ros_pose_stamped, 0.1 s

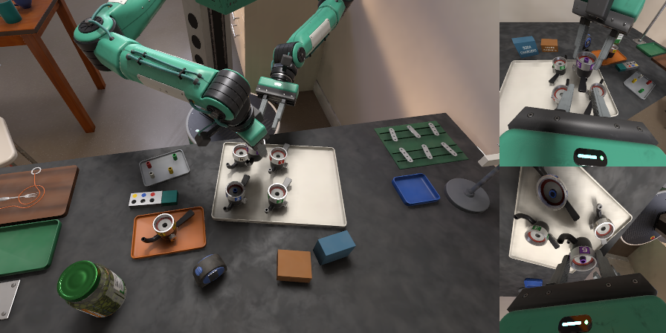R 598 -496 139, 3 36 -93, -99 13 2, 49. L 567 -408 132, 31 -82 -48, -93 -36 0, 34. Camera 902 -853 655, -41 46 -79, 74 67 0
right_pose: {position: {x: 0.5985, y: -0.4961, z: 0.1389}, orientation: {x: -0.645, y: 0.741, z: 0.128, w: 0.134}}
right_gripper: {position: 0.0494}
left_pose: {position: {x: 0.5667, y: -0.4077, z: 0.1317}, orientation: {x: 0.708, y: -0.488, z: 0.422, w: 0.289}}
left_gripper: {position: 0.0344}

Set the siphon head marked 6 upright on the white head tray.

right_pose: {position: {x: 0.6102, y: -0.4932, z: 0.1377}, orientation: {x: -0.636, y: 0.750, z: 0.122, w: 0.134}}
right_gripper: {position: 0.0395}
left_pose: {position: {x: 0.5606, y: -0.3937, z: 0.1436}, orientation: {x: 0.708, y: -0.488, z: 0.421, w: 0.289}}
